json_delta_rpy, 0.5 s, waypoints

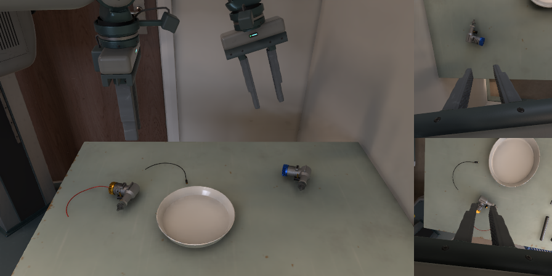R 665 -18 176, 0 0 -100, 63 -78 0, 26. L 816 255 167, 31 7 -95, -75 -59 -29, 43. Camera 1088 -371 516, -48 68 -56, 82 58 0

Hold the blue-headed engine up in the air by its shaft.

{"right": {"position": {"x": 10.6, "y": 19.6, "z": -40.0}, "rotation": {"roll": 0.1, "pitch": -0.2, "yaw": -42.5}, "grip": 0.21}, "left": {"position": {"x": 50.9, "y": -37.7, "z": -50.0}, "rotation": {"roll": 6.7, "pitch": -3.7, "yaw": -13.6}, "grip": 0.31}}
